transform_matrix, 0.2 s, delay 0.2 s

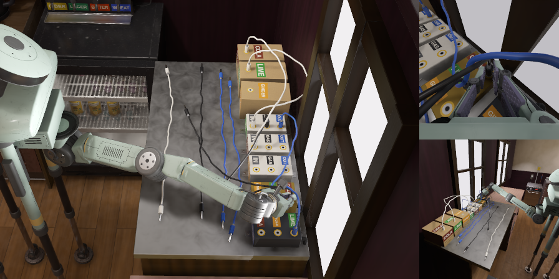R 986 -195 83, 55 58 -60, 73 -69 1, 15. Base. Camera 693 -1164 1433, 2 67 -74, 100 0 3
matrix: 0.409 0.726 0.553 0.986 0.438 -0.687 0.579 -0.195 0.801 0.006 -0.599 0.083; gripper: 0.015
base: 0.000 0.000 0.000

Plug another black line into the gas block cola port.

matrix: 0.404 0.726 0.556 0.983 0.438 -0.687 0.579 -0.196 0.803 0.009 -0.596 0.083; gripper: 0.030
base: 0.000 0.000 -0.001
